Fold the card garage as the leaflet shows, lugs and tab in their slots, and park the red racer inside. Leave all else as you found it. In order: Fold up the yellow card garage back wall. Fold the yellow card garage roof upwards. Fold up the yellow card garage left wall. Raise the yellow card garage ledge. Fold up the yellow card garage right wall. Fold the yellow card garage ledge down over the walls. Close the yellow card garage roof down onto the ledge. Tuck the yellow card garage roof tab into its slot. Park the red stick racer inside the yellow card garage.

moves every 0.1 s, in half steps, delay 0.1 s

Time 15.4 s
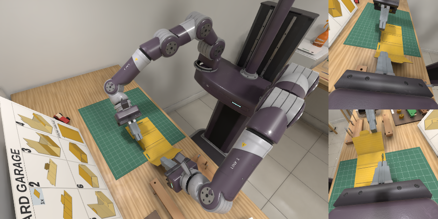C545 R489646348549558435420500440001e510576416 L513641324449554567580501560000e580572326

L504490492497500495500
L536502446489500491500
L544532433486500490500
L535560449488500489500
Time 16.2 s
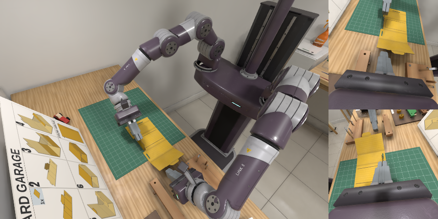C545 R489646348549558435420500440001e510576416 L519648314454564561580500560000e583574323

hold
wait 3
L498500501
L496500501
hold
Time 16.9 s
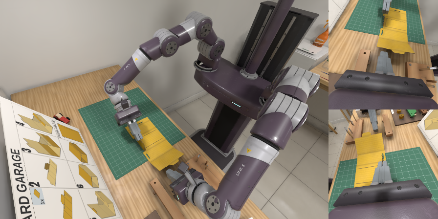C545 R489646348549558435420500440001e510576416 L519649314454564561580500560000e582574323

hold
hold
L492522510
L482540523
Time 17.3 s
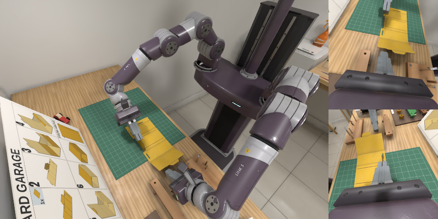C545 R489646348549558435420500440001e510576416 L518650315454564561580500560000e582576323

L467534540
L457516557
L452504567
L452496567
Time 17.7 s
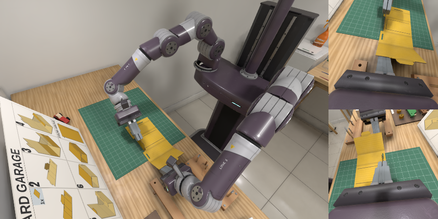C545 R489646348549558435420500440001e510576416 L511655324454564561580500560000e578578327

L460480555
L473468538
L476460532
L478462528502500499500
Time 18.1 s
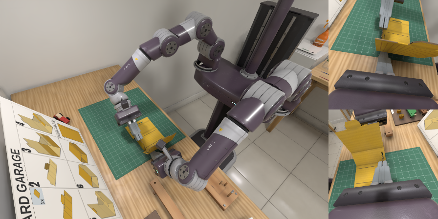C545 R489646348549558435420500440001e510576416 L504651334454565561580501560000e573574333

L479470526
L483484524
L486492522
L488498518500500500500
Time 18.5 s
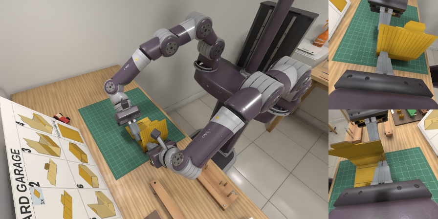C545 R489646348549558435420500440001e510576416 L499645340454564561580500560000e571569338

L490500514
L491500511
hold
L497500507
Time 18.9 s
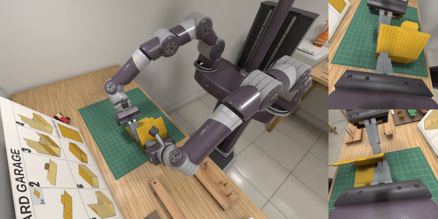C545 R489646348549558435420500440001e510576416 L499645341454565561580500560000e571569339

L522502490
R504518499500500500515 L550500477501498502500
L565490489504486502500
R503516505 L569484515508474504500
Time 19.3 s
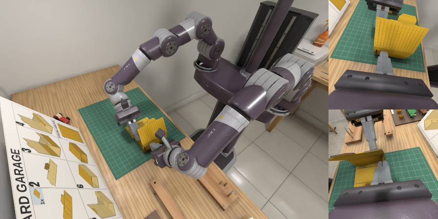C545 R489646347549558434420499440016e510576416 L507644338451563560577500563000e576564337

R491504526 L568482538508468504500
R474492547 L566486549509468503500
R461474556 L557492558509468503500
R466470560500500500484 L547500565509468503500
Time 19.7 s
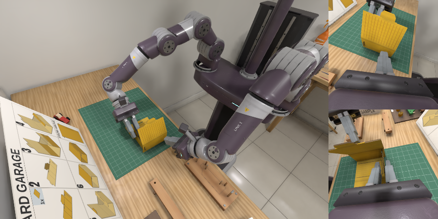C545 R485646354549558435420500440016e509576419 L518642346437558552563498578000e584553341

R487484572499500498500e491494518 L525512568509468503500e504486541
R509500586498500497500 L500522566509468503500
R523518593496500498500 L472530554508468504500
R531528593496500498500 L454534542508466504500
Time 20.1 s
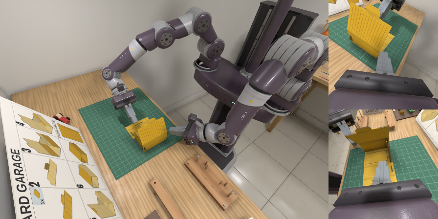C545 R484645372549556433420500441000e507572430 L519646361423552537540494591000e585551353

R536538587498498497500 L441532527509466506500
R537542574498498497500 L438532516509468506500
R527534542 L457528508505480504500
R515522514 L482522503
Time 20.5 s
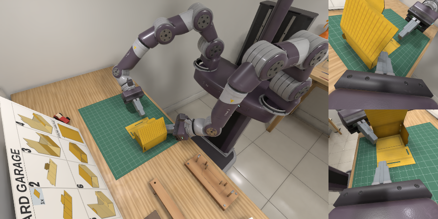C545 R490653387550553432420500441000e508573437 L507653366415548524521489597000e577560360

R509514499 L496518498
R507510495 L500520500
R502508496 L500520500
L500522500
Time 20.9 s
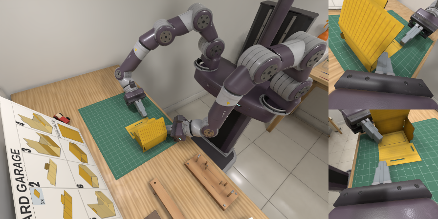C545 R491654387551553432420500440000e508574437 L506653366414545523521490597000e576562360

hold
hold
R505504494 L501522502
R509502489
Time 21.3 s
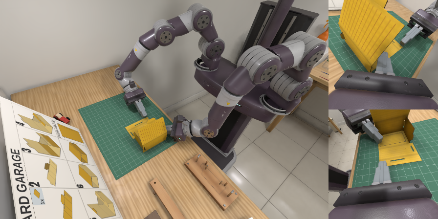C545 R491654387551553432420500440000e508575437 L506653366414545523521490597000e576562360

R514502485
R511502485
R508494487
R506486488
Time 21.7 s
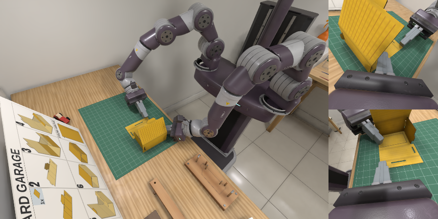C545 R493654385550554433420500440000e509573436 L506653366414545523521490597000e576562360

R508476487
R510470483
R514466478
R516462474
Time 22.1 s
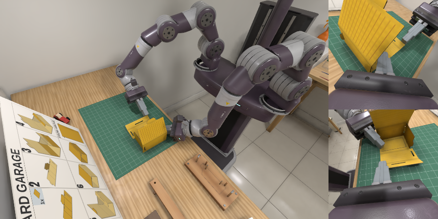C545 R494648384550554433420500440000e511568435 L506653366413545523521490597000e576563360

R521460471
R525462466
R527470462
R520476469
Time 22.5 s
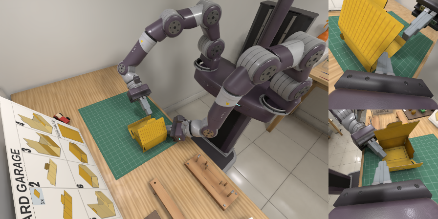C545 R499641377550554432420500440000e516562433 L506653366413544523521490597000e576563360

R487486514505500504500
R455502558511500509500
R449534567514500510500
R460560552513500508500
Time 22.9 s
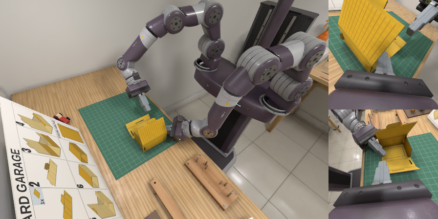C545 R494640383548559435420500440000e516560435 L506653366413544523521490597000e576563360

R476550529509500506500
R489524512505500504500
R497508502
hold
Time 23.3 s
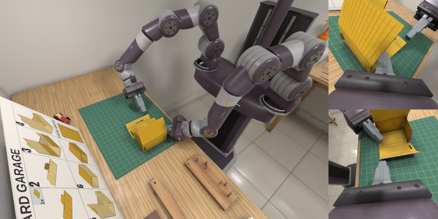C545 R490648389546564438420500440000e512565437 L506653366413545523521490597000e576563360

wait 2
R500500500
hold
R499502498
hold
R499502498
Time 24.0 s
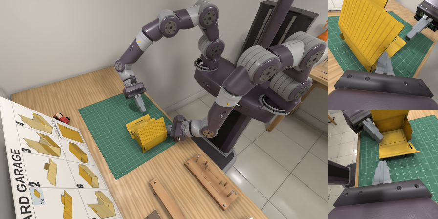C545 R490649389546564439420500440000e512565437 L506653366413545523521490597000e576563360

hold
R499500498
R501502497
R508516487
R517530476
R525524463
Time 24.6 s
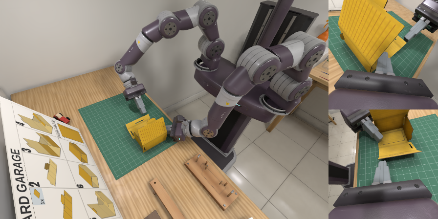C545 R491651387546564439420500440000e511566436 L506653366413545523521490597000e576563360

R531508457
R534494454
R532488458
R525486463
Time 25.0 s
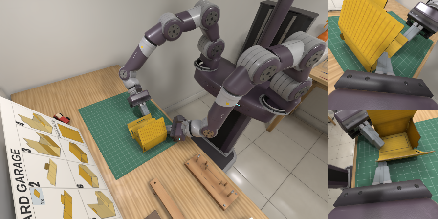C545 R497652379546564439420500440000e514566432 L506653366413544523521490597000e576563360

R518492473
R514496481
R511500485
R508500490500500500500
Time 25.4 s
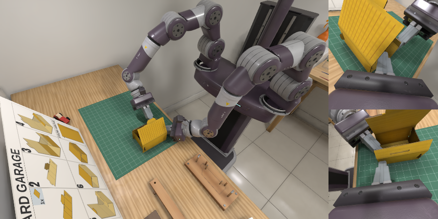C545 R501651374546564439420500440000e517564429 L506653366413544523521490597000e576563360

R502500496
R495498503
R489494512499500498500
R489484512490500492500
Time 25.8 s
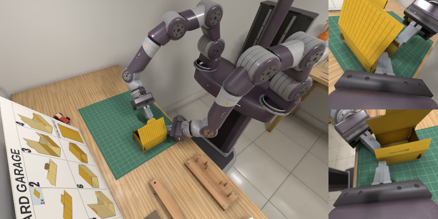C545 R500650374546564438420500440000e517564429 L506653366413544523521490597000e576563360

R495474503480500485500
R498472497475500481500
R501472494475500481500
R503472493474500479500
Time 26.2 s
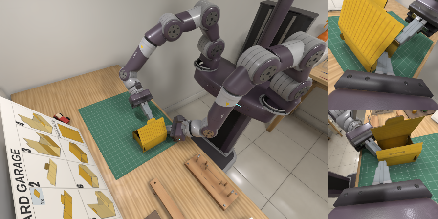C545 R500645375552548430420500440000e513567432 L506653366413545523521490597000e576563360

R503474491474500479500
R504476488472500481500
R507478485472500481500
R510482483474502479500
